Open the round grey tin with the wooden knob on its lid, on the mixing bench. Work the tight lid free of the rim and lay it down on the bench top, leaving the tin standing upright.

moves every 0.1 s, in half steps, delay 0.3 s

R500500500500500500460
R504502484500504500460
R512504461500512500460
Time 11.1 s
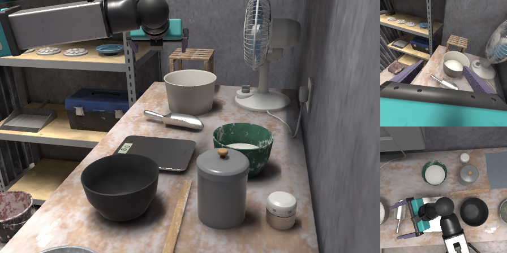C525 R480570522497552586600501503128e457537461

R519508434498520501460
R525510410498528501460
R528512399498534501500
R529512396498538501500
R527512397498538501500
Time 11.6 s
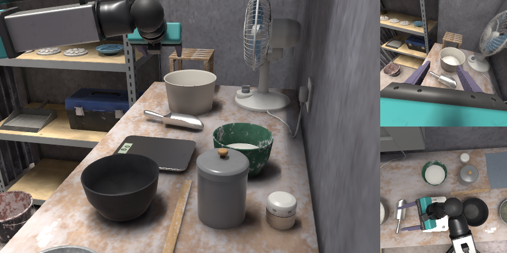C525 R484572509509552585599501489065e453538450

R526512399499538502500
R526512401497540503500
R524512402496540501500
R523512404496538501500
R523514404498538501500
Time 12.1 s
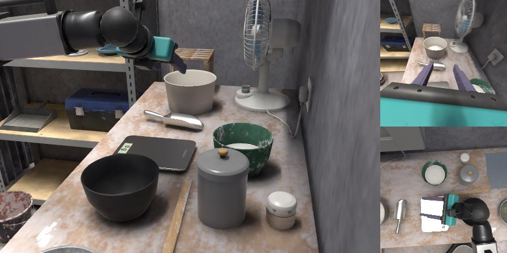C525 R491575482537554576589502455064e441540433

R524514402498538501500
R524514400496538501500
R524514400496540501500
R523516398498540501500
R525518395498538501500
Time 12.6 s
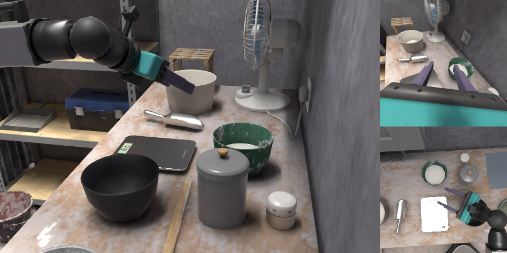C525 R498579455560556558569502427064e432542421

R526522391496538501500
R528522399496536501500
R528522407498532501500
R526522424498526501500
R525522441498518501500
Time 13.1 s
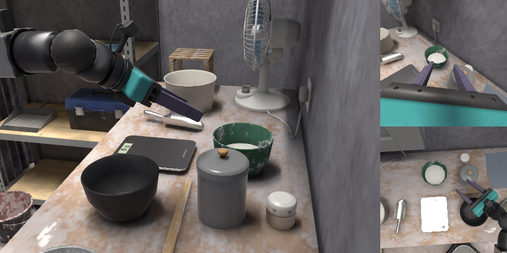C525 R504583430574557535543501410064e428545414

R522518459498512501500
R516512475
R509508487
hold
hold
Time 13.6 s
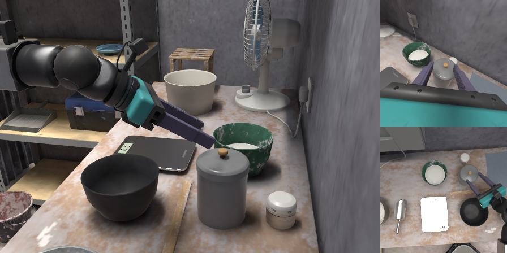C525 R511589413579558521526500403064e432549407

hold
hold
R518514503500500500477
R535530507
R540536510
R536532509
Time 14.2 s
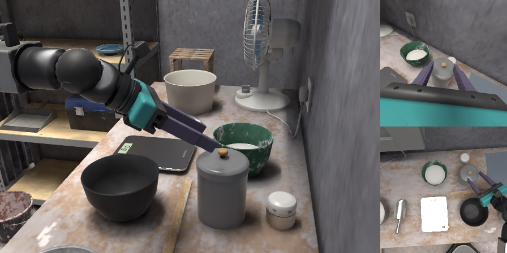C525 R512590413579557521526500403064e433551407

R525522508
R516516506
R509508504
hold
hold
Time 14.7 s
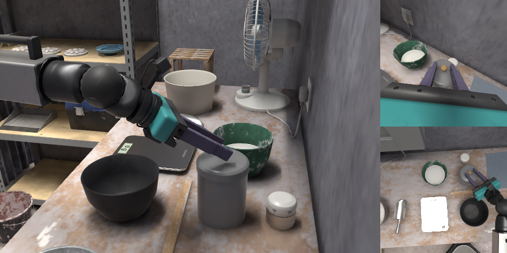C525 R520597415579558521526500403041e441556408

hold
R500500500500500500460
R500500500500500500460
R500500500500500500460
hold
R500500500500500500469
hold
R500498500
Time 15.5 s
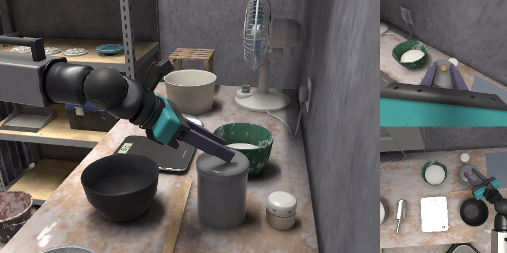C525 R521598415579557521526500403022e442557408

R500494500
R500488500
R501480502
R500470500
R500462500
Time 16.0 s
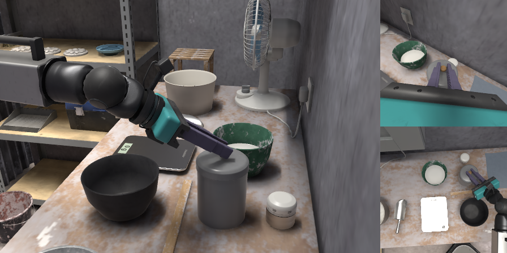C525 R521597415579558521526500403019e442556408

R500462500
R500466500
R500478500
R500490500
hold
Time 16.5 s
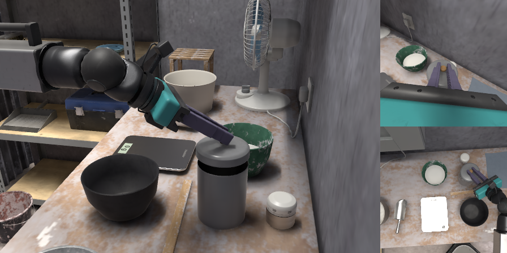C525 R521588415579558521526500403019e442549408

hold
R490496524500498500500
R481494549
R472492576500496500500
R470490592500494500500
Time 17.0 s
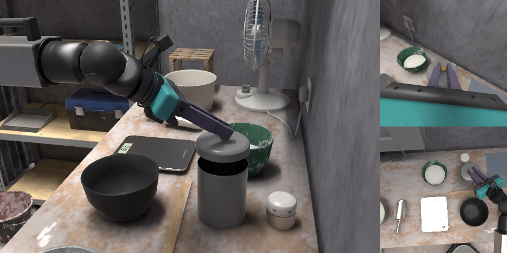C525 R520587416579558521526500403019e441547410

R475490603500494500500
R481492609500492500500
R490492611500492500500
R496494611500492500500
R505496613502492499500
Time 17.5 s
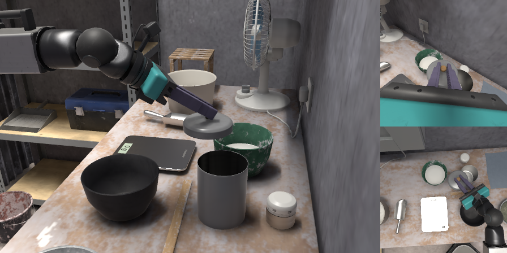C525 R513584441578558525530500405019e434546429

R511498613502490499500
R518504609500490500500
R524510608500490500500
R532518605500492500500
R535526602502492499500
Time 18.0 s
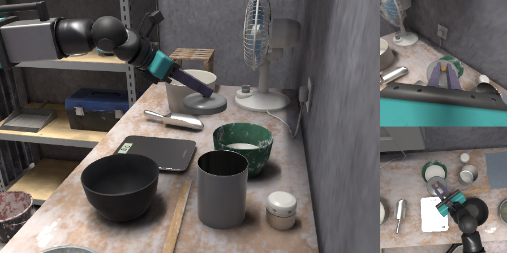C525 R514584471576558530538500407019e436545450

R537538596502492499500
R539550587500492500500
R538566575500492500500
R534580561500494500500
R526590542500496500500
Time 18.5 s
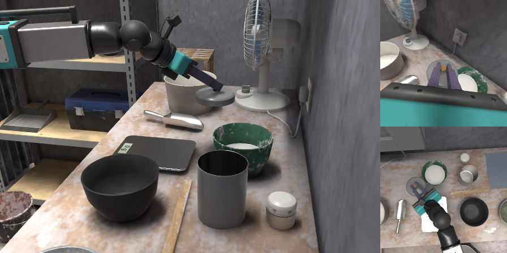C525 R524592497573558536544500410019e447553469

R516594529
R509586516500498500500
R504576507
R502562501
R500550500
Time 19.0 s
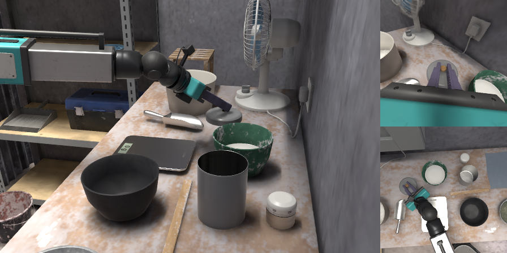C525 R530614508572558538547500412019e454569477

R500536500
R500524500
hold
hold
R500502500500500500537
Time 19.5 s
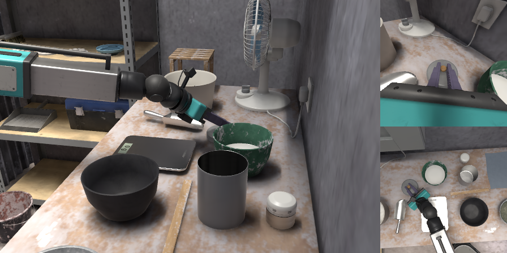C525 R530628508572558539547500412019e455583478

hold
hold
hold
hold
R500500500
R498496499
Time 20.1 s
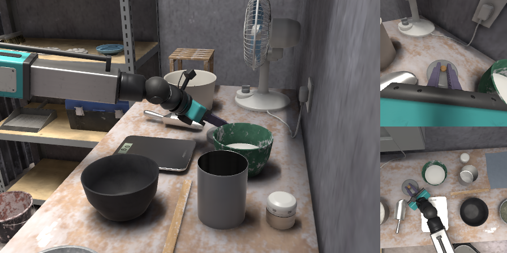C525 R530628508572557539547500412029e455583477

R493482496
R485462492
R480440489
R478426488
R476424488
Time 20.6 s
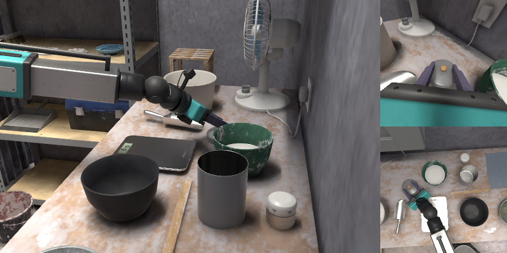C525 R529626508572558539547500412056e454580477

R478428489
R483442492
R488458495
R495476497
hold
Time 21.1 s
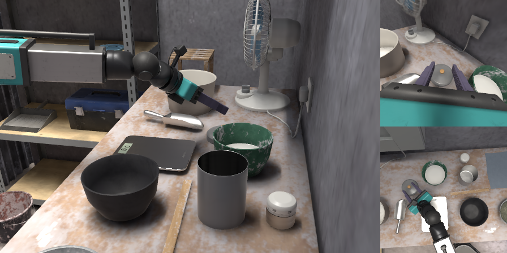C525 R523607504572558539547500412056e448564474

hold
hold
hold
hold
hold
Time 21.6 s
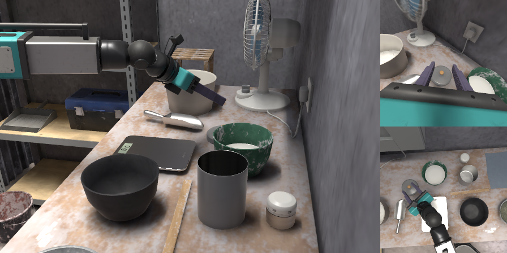C525 R522603504572558539547500412056e447562473

hold
hold
hold
hold
hold
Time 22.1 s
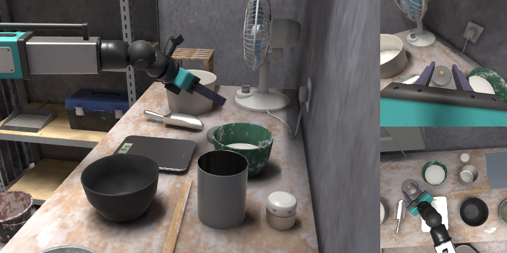C525 R522603504572557539547500412056e447562473

hold
hold
hold
hold
hold
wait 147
done
